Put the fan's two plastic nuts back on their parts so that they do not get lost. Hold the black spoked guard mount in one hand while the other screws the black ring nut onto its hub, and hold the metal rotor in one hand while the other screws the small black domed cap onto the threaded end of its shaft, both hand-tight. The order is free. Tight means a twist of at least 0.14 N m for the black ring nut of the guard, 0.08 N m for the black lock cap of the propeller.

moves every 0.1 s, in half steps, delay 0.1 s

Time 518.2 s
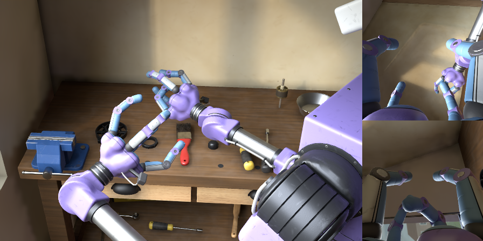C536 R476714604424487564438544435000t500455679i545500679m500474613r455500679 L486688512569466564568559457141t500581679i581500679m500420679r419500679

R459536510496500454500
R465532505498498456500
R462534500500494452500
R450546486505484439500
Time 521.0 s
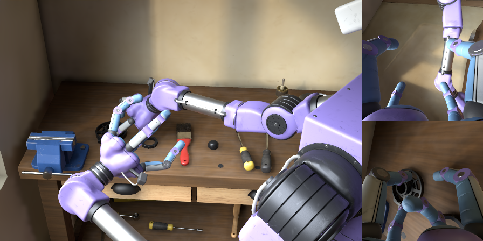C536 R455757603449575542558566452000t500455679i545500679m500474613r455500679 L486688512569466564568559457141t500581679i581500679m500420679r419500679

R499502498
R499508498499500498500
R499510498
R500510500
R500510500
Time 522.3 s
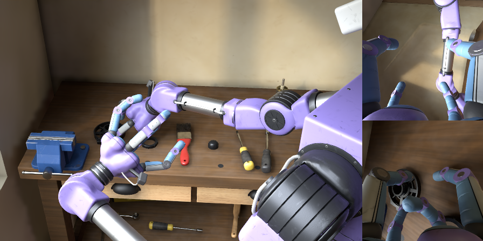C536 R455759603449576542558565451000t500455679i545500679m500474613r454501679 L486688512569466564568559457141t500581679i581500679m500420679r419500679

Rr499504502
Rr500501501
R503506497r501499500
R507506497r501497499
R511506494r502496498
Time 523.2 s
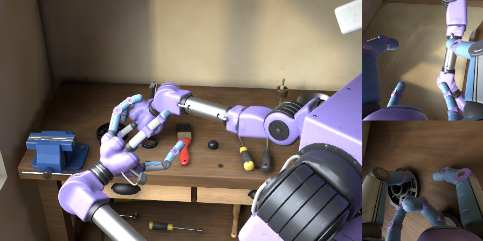C536 R458760601450576541558565452000t500455679i545500679m500474613r457497678 L486688512569466564568559457141t500581679i581500679m500420679r419500679

R520500489r497506502
R514502492r497506502
R506502495r498506502
R503496497r499504502
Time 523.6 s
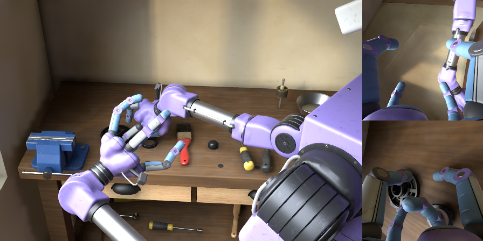C536 R462759599449576542558566452000t500455679i545500679m500474613r455501679 L486688512569466564568559457141t500581679i581500679m500420679r419500679

R500482500
R490470500500500500500r500501500
R472458497r501497499
R456462490
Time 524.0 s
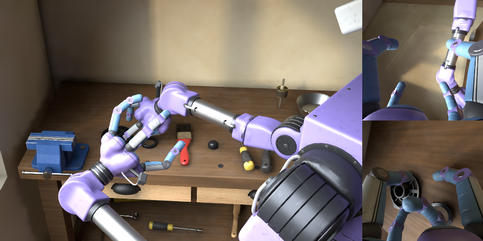C536 R461756598449576542558566451000t500455679i545500679m500474613r454504681 L486688512569466564568559457141t500581679i581500679m500420679r419500679

R443476487r501497499
R442488485
R452494488
R468496492502498499500
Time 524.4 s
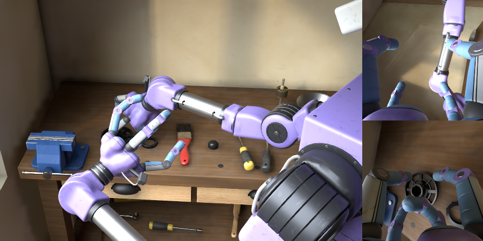C536 R451751596449576542558565451000t500455679i545500679m500474613r455501679 L486688512569466564568559457141t500581679i581500679m500420679r419500679

R485498497
hold
hold
hold
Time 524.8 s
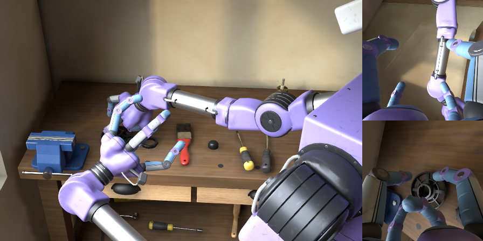C536 R447750595450576542559565452000t500455679i545500679m500474613r456500679 L486688512569466564568559457141t500581679i581500679m500420679r419500679

R494514489
R489528480500498500500
R489534483
R496530495
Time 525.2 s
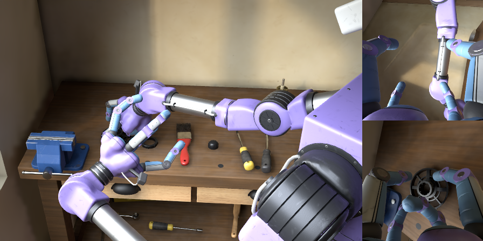C536 R445754592449576541559565453000t500455679i545500679m500474613r456500679 L486688512569466564568559457141t500581679i581500679m500420679r419500679

R501520502
R501508502
Rr499500500
hold
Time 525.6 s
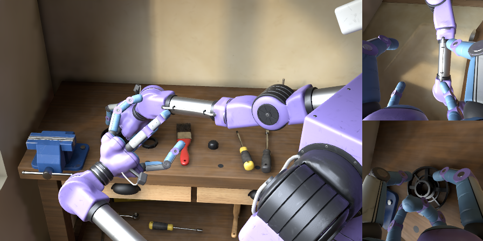C536 R445757592449576541559565453000t500455679i545500679m500474613r456499679 L486688512569466564568559457141t500581679i581500679m500420679r419500679

Rr498501500
Rr498502500
Rr498502500
R500498500r498502500
Rr498502501
Rr499502501
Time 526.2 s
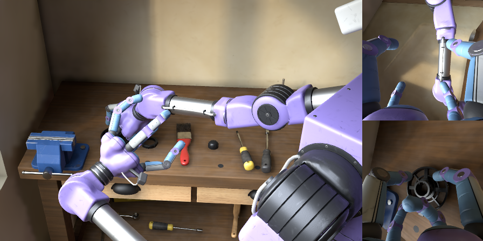C536 R445757592449576541559565453000t500455679i545500679m500474613r454500679 L486688512569466564568559457141t500581679i581500679m500420679r419500679

Rr501500501
Ri501500500r502498500
hold
Ri494500501r506499501
Ri494500501
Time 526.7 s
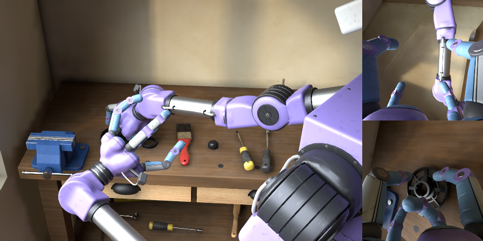C536 R445757592449576541559565453000t500455679i545500679m500474613r455500679 L486688512569466564568559457141t500581679i581500679m500420679r419500679

Ri494500501r506500501
Ri494500501r506500501
Ri494500501r506500501
Ri494500501r506500501
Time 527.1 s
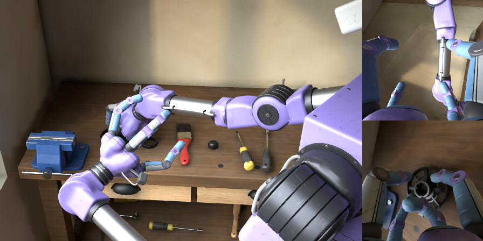C536 R445757592449576541559565453000t500455679i538500681m500474613r462500681 L486688512569466564568559457141t500581679i581500679m500420679r419500679

Ri493500500r507500500
Ri492500499r509500499
Ri491500498r510500498
Ri492500498r509500497
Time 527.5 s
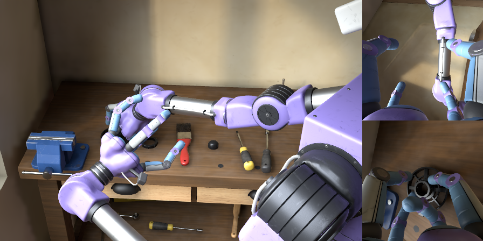C536 R445757592449576541559565453000t500455679i529500681m500474613r470500681 L486688512569466564568559457141t500581679i581500679m500420679r419500679

Ri490500497r511500496
Ri490500497r513500495
Ri489500496r513500494
Ri487500494r513500494
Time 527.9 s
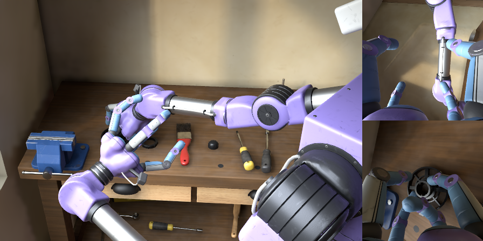C536 R445757592449576541559565453000t500455679i528500681m500474613r472500681 L486688512569466564568559457141t500581679i581500679m500420679r419500679

R506490498i487501494
R515476496
R523464494498502504500
R531454493493504508500
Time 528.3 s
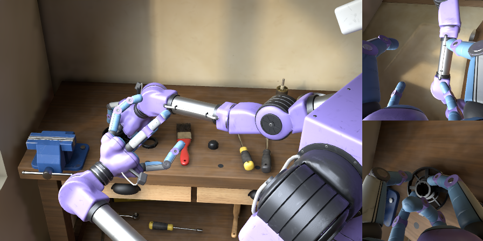C536 R447754592449576541559565453000t500455679i528501681m500474613r473500681 L486688512569466564568559457141t500581679i581500679m500420679r419500679

R538446493492508512500
R544436490488510514500
R547430488487510518500
R554422487482512522500
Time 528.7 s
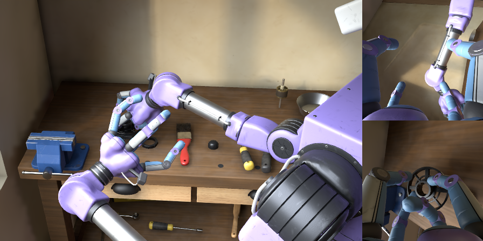C536 R455741590444573539550567445000t500455679i528501681m500474613r473500681 L486688512569466564568559457141t500581679i581500679m500420679r419500679

R563416485479512525500
R572410481477510529500
R580408474474508531500
R587410468472506533500
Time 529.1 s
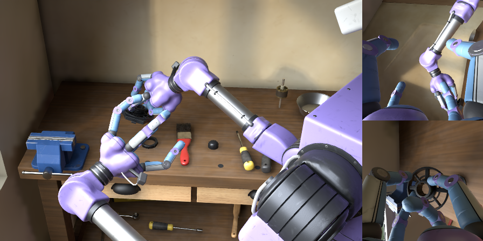C536 R469723586434567534532566432000t500455679i528501681m500474613r473500681 L486688511569466564568559457141t500581679i581500679m500420679r419500679

R590414466472502533500
R595422462474498531500
R597424461474496531500
R595428459475494530500
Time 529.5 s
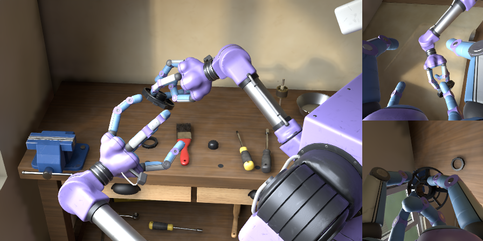C536 R488705578420555524516558420000t500455679i528501681m500474613r473500681 L486688512569466564568559457141t500581679i581500679m500420679r419500679

R591432460479492528500
R582440462480492523500
R572448468482494519500
R563454473484494515500 L501500502
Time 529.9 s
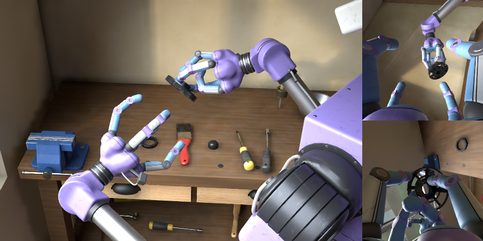C536 R506691569410542514510549413000t500455679i528501681m500474613r473500681 L486688511569466564568559457141t500581679i581500679m500420679r419500679

R556458473486494514500 L507500512493502495500
R551460474487494513500 L516500523487506487500
R545464469489494512500 L522498534479510481500
R538466451490494513500 L530500547468516469500
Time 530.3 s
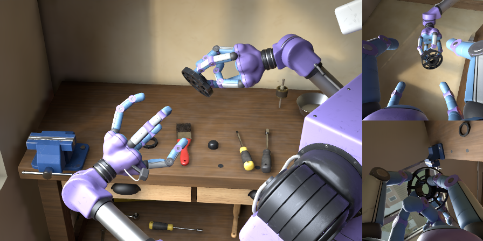C536 R518682562406535507508541409000t500455679i528501681m500474613r473500681 L488688515569466564570552452141t500581679i581500679m500420679r419500679

R524472437487496513500 L536500558457522460500
R500488443483498511500 L538500557456522458500
R479504455481500508500 L533500551460520463500
R468514464483500504500 L524500540467514472500
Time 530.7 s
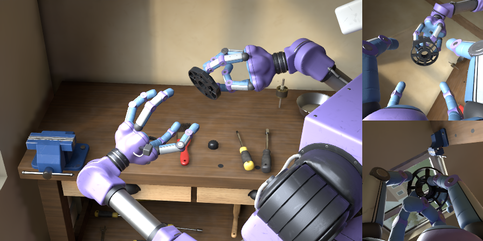C536 R521678551404527503507533406000t500455679i528501681m500474613r473500681 L496688526569465563571515431141t500581679i581500679m500420679r419500679

R466516468485500504500 L521500532478510482500
R466514471488500502500 L513500523487506490500
R471514474 L507500512
R479510481 L501500502499500498500
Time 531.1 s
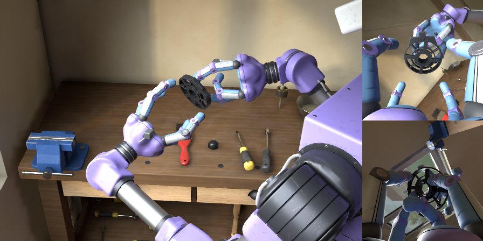C536 R514681544403525500506523403000t500455679i528501681m500474613r473500681 L500687532570466563566496425141t500581679i581500679m500420679r419500679

R490506490500500500500
hold
hold
hold
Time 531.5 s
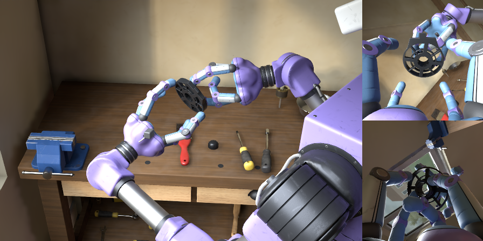C536 R512682542403525500506523403000t500455679i528501681m500474613r473500681 L500688532569466563566496425141t500581679i581500679m500420679r419500679

R486504488502500496500 L500500500497500500500
R472508479505502493500 L500500500496502498500
R467510472 L499500498497502497500
R474510477
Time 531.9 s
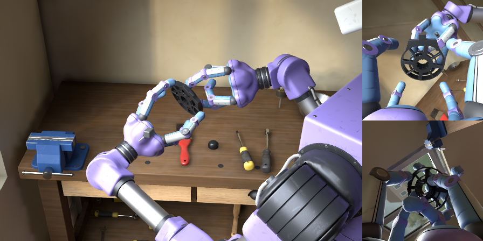C536 R508683539404528502506525403000t500455679i528501681m500474613r473500681 L499688532570466563566494425141t500581679i581500679m500420679r419500679

R485508484
hold
hold
hold
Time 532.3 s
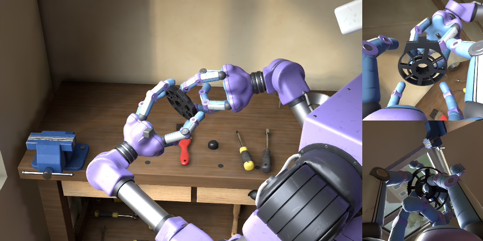C536 R505684536404528502505525403000t500455679i528501681m500474613r473500681 L500688532570466563565494425141t500581679i581500679m500420679r419500679

hold
Lt500490500i490500500m500509500r510500500
Lt500488500i488500500m500512500r512500500
Li488500500m500512500r512500500
Lt500491500i488500500m500512500r512500500
